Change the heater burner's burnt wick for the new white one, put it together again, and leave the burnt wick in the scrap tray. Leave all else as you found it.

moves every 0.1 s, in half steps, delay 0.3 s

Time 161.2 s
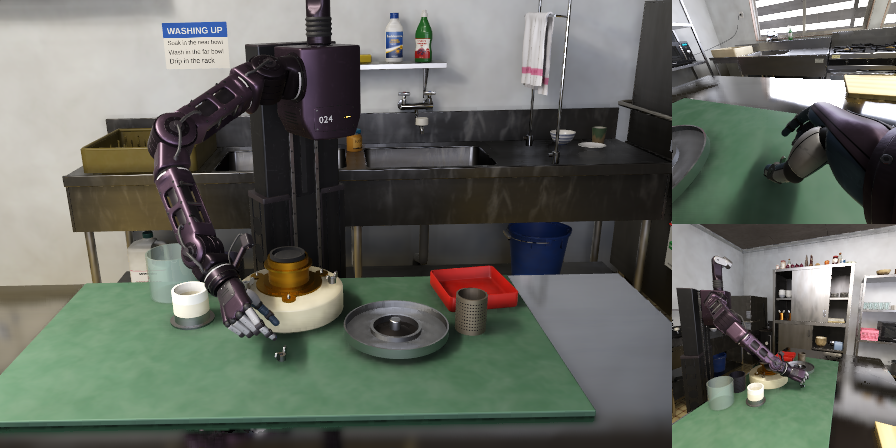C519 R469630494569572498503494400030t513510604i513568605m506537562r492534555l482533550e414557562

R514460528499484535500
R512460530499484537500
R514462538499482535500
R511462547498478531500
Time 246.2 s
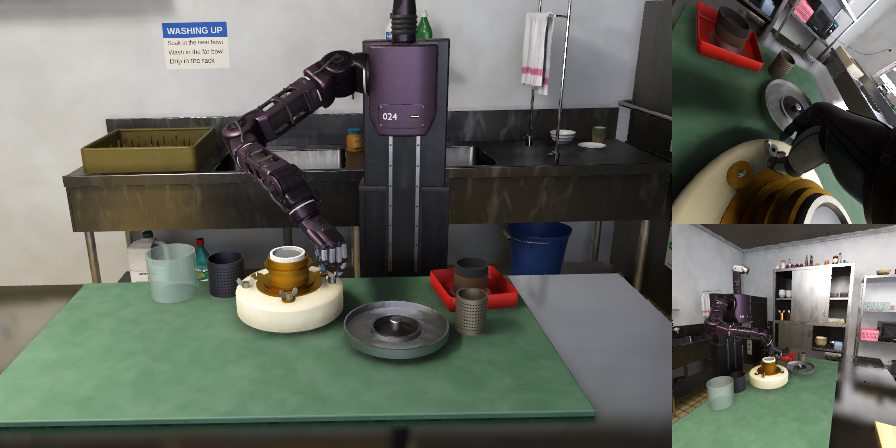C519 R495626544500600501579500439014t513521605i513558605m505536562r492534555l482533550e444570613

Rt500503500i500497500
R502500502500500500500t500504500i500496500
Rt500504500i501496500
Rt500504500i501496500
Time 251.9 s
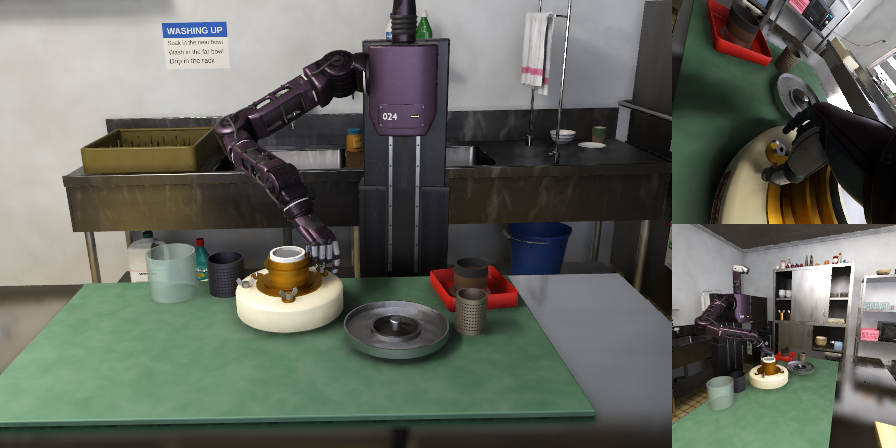C519 R490628555499600500572501431037t513506605i513573605m506536562r492533556l482532550e438568623

R505498507498540502500
R505498507498540502500
R506496509499540504500e507516505
R506496509499540504500
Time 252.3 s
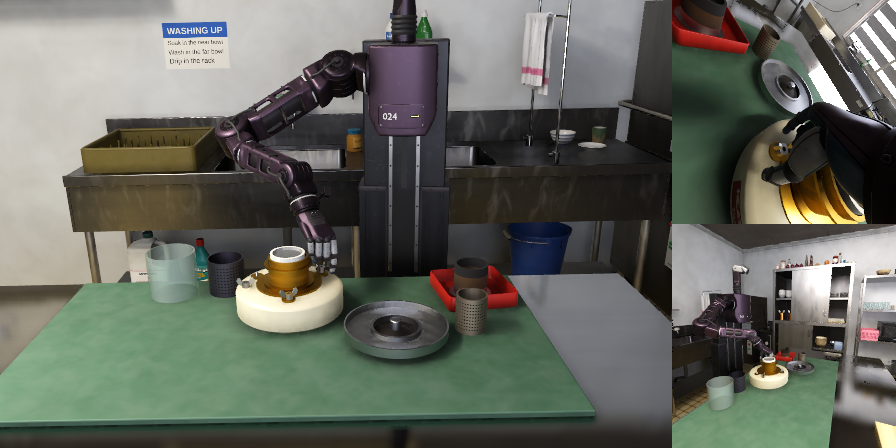C519 R490627556497600500551501414037t513506605i513573605m506536562r492533556l482532550e438570627

R505498507498538502500
R505498507498538502500
R505498507501540504500
R505498507501540504500
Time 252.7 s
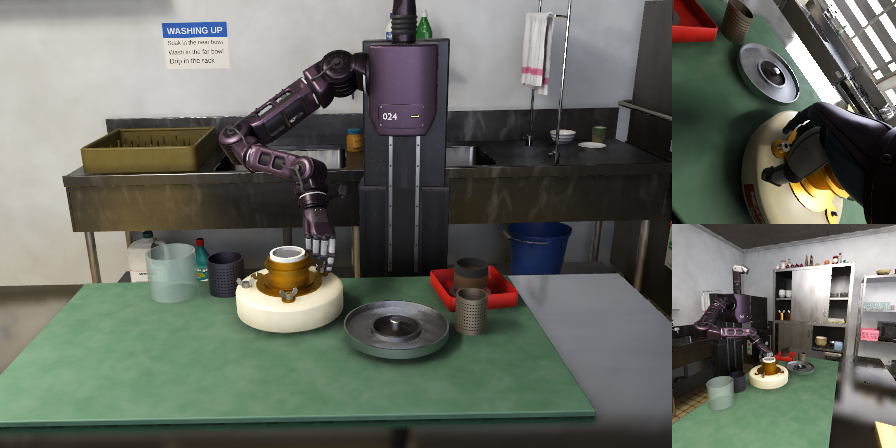C519 R491627558495600500524501403037t513506605i513573605m506536562r492533556l482532550e439574628

R501498504498530502500
R492498500
R482500500500504502500
R474500505
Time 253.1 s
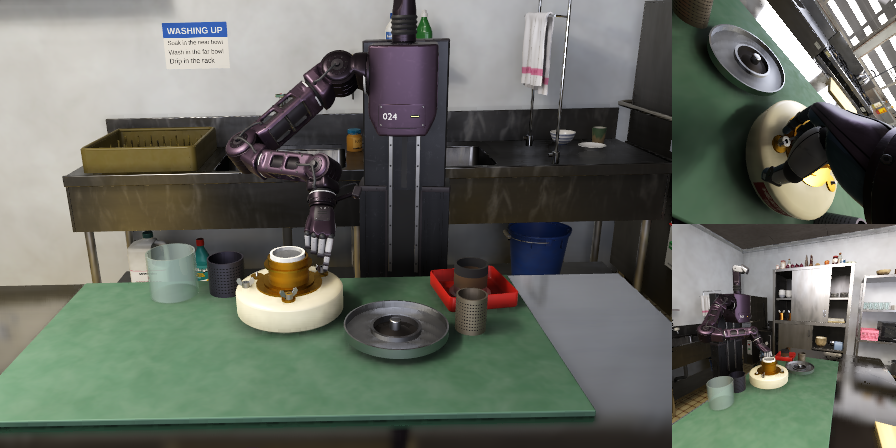C519 R491626559494600501496501400037t513506605i513573605m506536562r492533556l482532550e443580627

R476500515
R480500524500500500500
R487500529i498498500
R500500533
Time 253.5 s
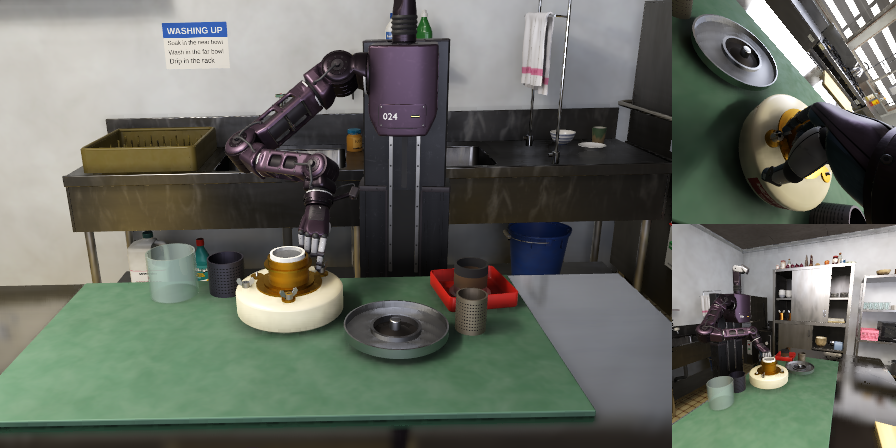C519 R488626560493600501492500400037t513506605i514574605m506536562r492533556l482532550e443580629

R514500530i499495500
R527500523
R535500512i500494500
R539500501i501494501
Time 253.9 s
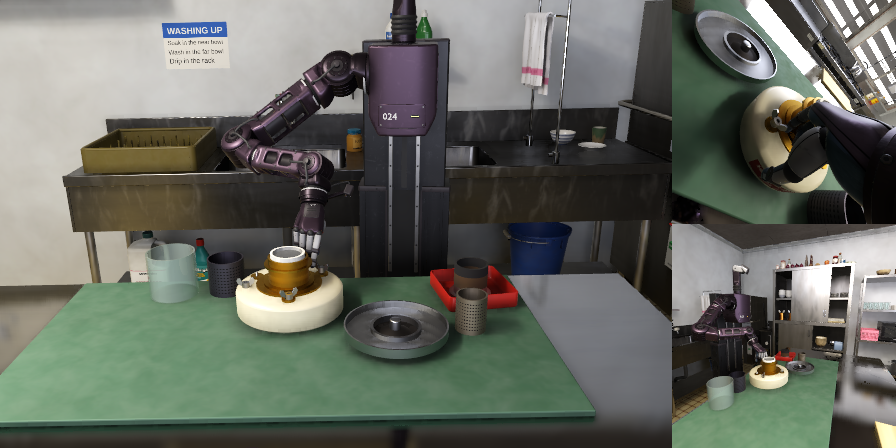C519 R486626565493600501492500400039t513506605i512577605m506536562r492533556l482532550e440578633

R537500489
R530500478i502496501e519510470
R519500470i502499500
R504498467i501503500
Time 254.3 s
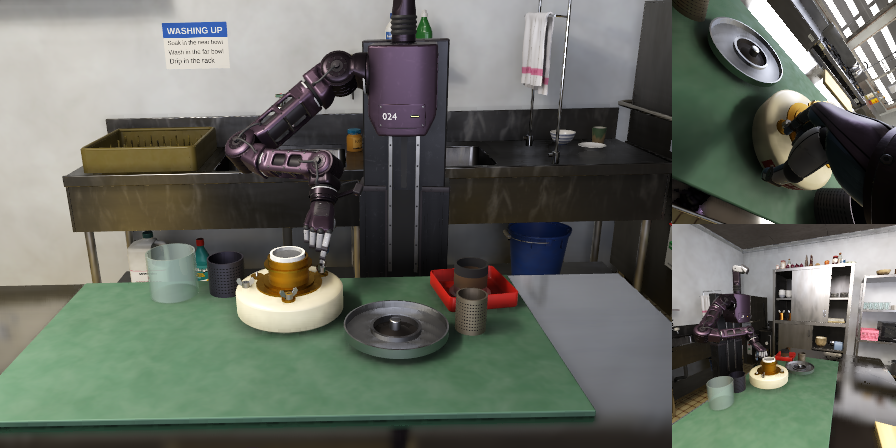C519 R492626567493600501492500400036t513506605i511572605m506536562r492533556l482532550e442581632

R490500469i501506500
R479500476i500508500
R469500486i500508499
R465500497i499508499
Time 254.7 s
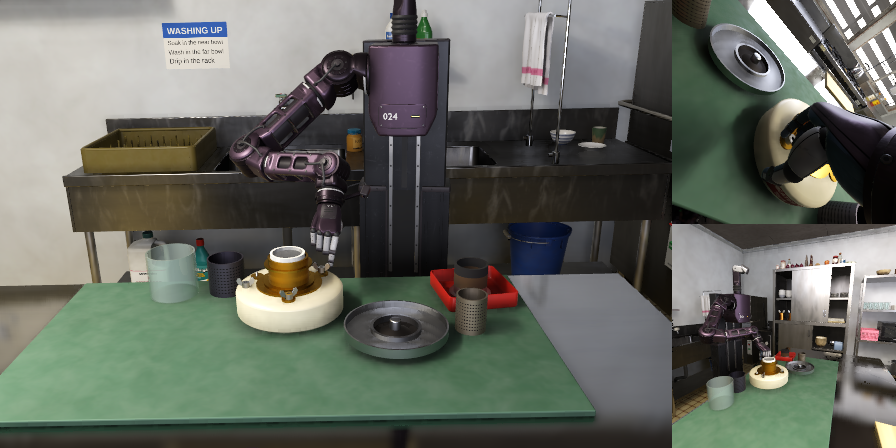C519 R494626561493600501493500400033t513506605i513566606m506536562r492533556l482532550e445582627

R467500508i498508499
R471500520
R483500530
R494500534i498499500
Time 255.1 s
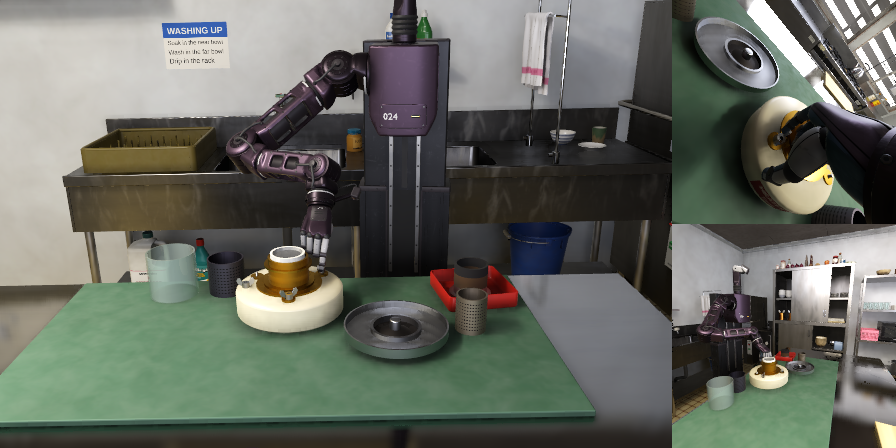C519 R489626559493600501493500400037t513506605i515574605m506536562r492533556l482532550e443580628

R508500531i498496501
R521500526i499494501
R532500518i500492501
R538500507i501491501
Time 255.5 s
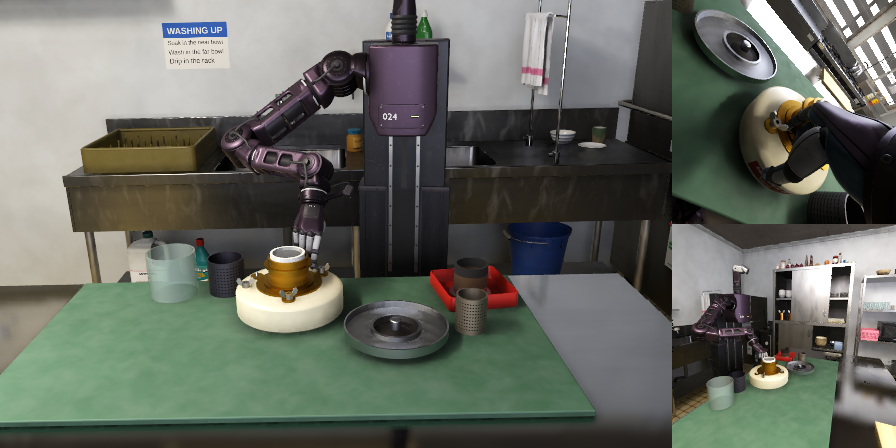C519 R485626565493600501493500400040t513506605i512580604m506536562r492533556l482532550e440578633

R540500494i502492501
R535500483i502493501
R526500475
R512500469i502499500
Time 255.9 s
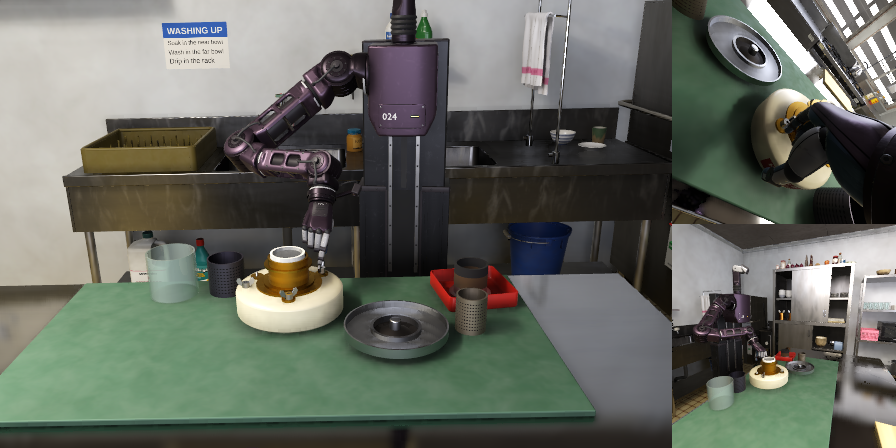C519 R491626567493600501492500400038t513506605i510575605m506536562r492533556l482532550e441580633

R496500468i502503500
R483500473i501506500
R474500481i500508500
R466500490i499508499
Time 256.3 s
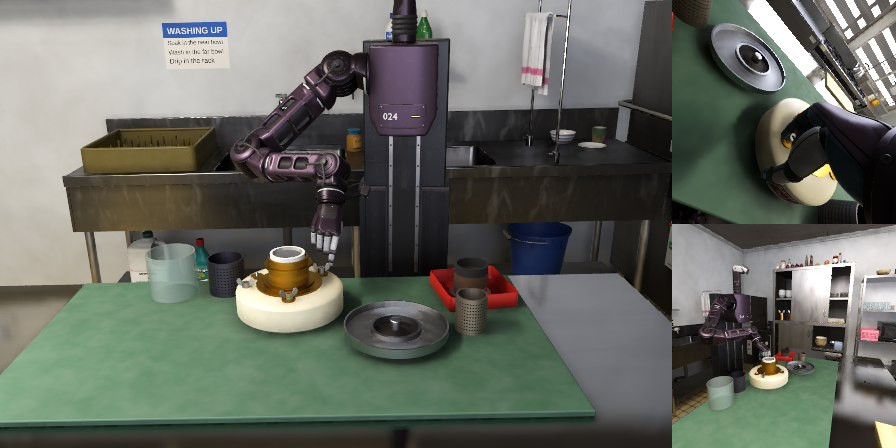C519 R495626562493600501492500400033t513506605i513565606m506536562r492533556l482532550e446583628

R466500503i499508499
R466500515i498507499e474476521
R476500525
R488500533i498500500
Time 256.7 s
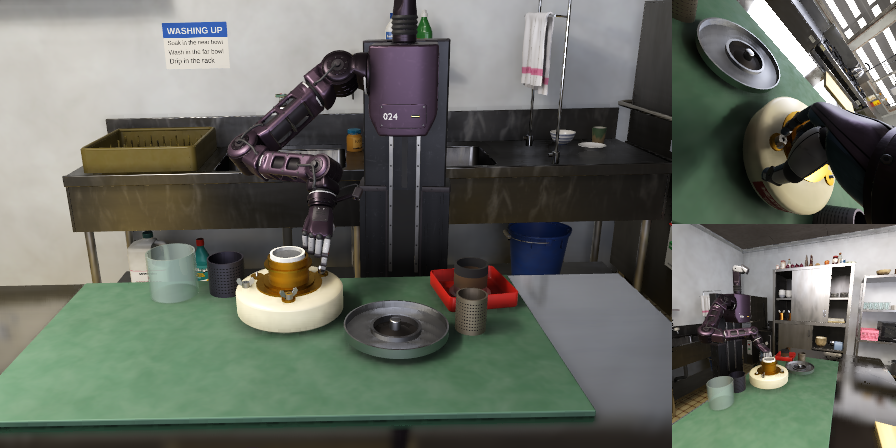C519 R489626559493600501493500400036t513506605i515571606m506536562r492533556l482532550e444581628

R504500532i498497500
R518500529i498495500
R527500521i499493501
R535500512i500492501
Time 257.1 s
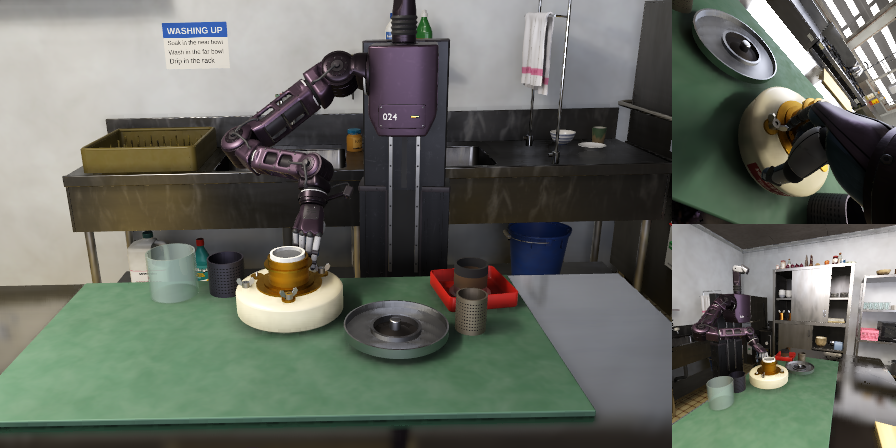C519 R485627564493600501493500400040t513506605i513580604m506536562r492533556l482532550e440578632

R539500501i501492501
R537500489i502492501
R530500478
R519500470i503498501
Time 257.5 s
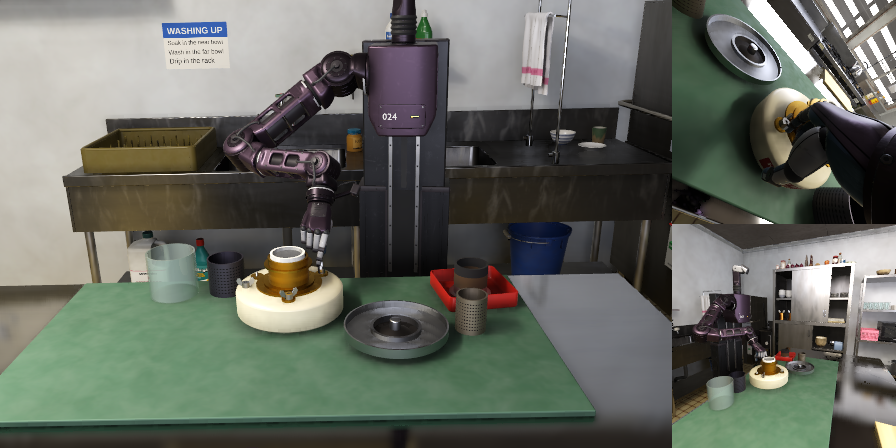C519 R490627567493600501492500400038t513506605i510576605m506536562r492533556l482532550e441580633

R504500467i502501500
R488500470i501504500
R477500478i500506500
R469500488i500508500
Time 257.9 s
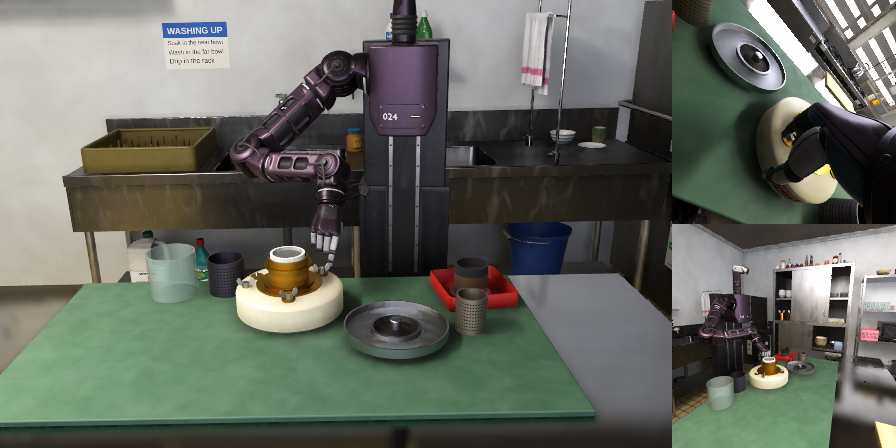C519 R495627563493600501492500400033t513506605i513566606m506536562r492533556l482532550e445583628

R465500501i499508500
R465500511i498508499
R474500513i498505499
R488500511i498501499
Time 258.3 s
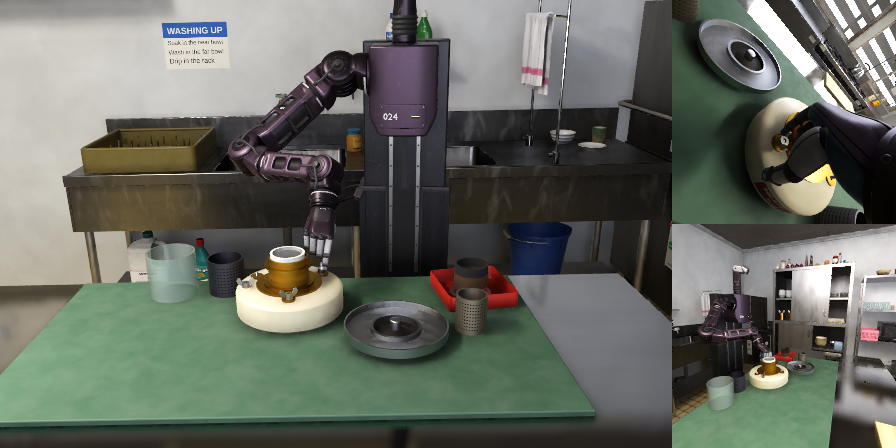C519 R490627559493600501493500400035t513506605i515570606m506536562r492533556l482532550e445582627

Ri498498500
Ri497496500
R500500502i497495500
Ri498494500
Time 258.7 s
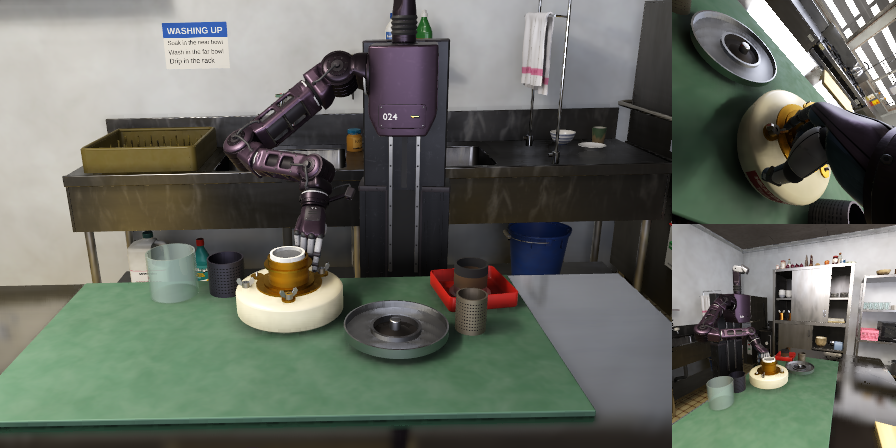C519 R486627561493600501493500400040t513506605i514579605m506536562r492533556l482532550e441579631

Ri499493501
Ri499493501
Ri499492501
hold
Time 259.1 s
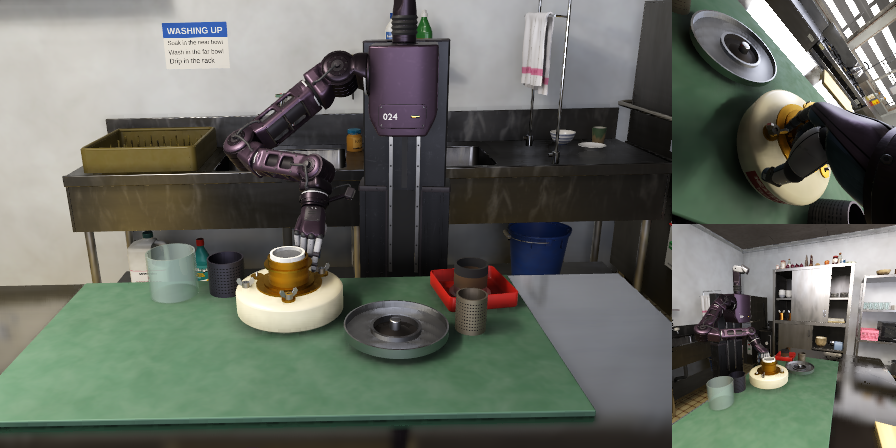C519 R486627561493600501493500400039t513506605i512577604m506536562r492533556l482532550e441579631

R501500506i500492500
R498500511
R496500513
Ri500493500
